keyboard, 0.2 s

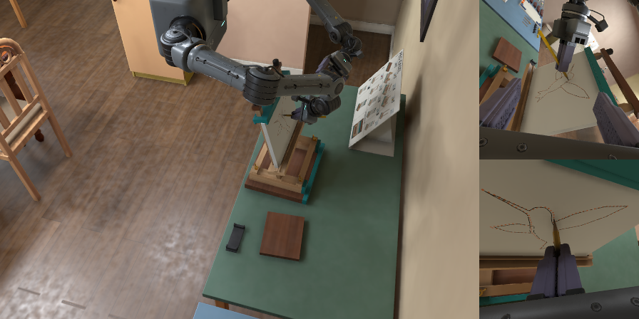R 190 1135 1209, -43 75 51, 18 -48 86, 6. L 329 1089 1366, -56 18 -81, -67 -66 33, 94. Base. Camera 1464, -2 75 66, 100 2 0

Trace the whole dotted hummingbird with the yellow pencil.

R> a4 r9 s2 x6
